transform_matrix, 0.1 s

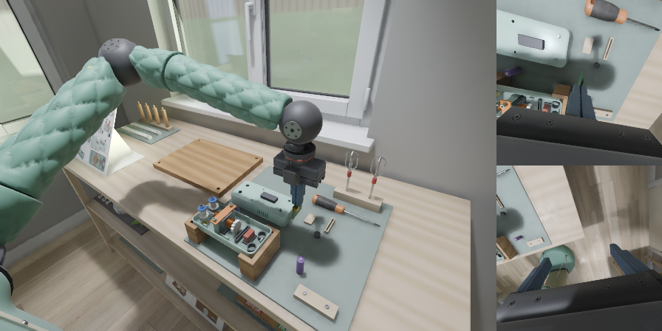R 564 -478 317, 0 0 -100, 0 -100 0, 110. L 670 -95 144, 1 -1 -100, 9 -100 1, 1. Base. Camera 263 -335 553, 60 59 -54, 67 -74 -7
right matrix: 1.000 0.000 -0.002 0.564 0.000 -1.000 0.002 -0.478 -0.002 -0.002 -1.000 0.317; gripper: 0.110
left matrix: 0.996 0.092 0.012 0.670 0.092 -0.996 -0.007 -0.095 0.011 0.008 -1.000 0.144; gripper: 0.001
base: 0.000 0.000 0.000

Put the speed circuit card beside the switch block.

right matrix: 1.000 0.000 -0.002 0.564 0.000 -1.000 0.003 -0.478 -0.002 -0.003 -1.000 0.317
left matrix: 0.995 0.101 0.014 0.622 0.101 -0.995 0.002 -0.063 0.014 0.000 -1.000 0.150; gripper: 0.000
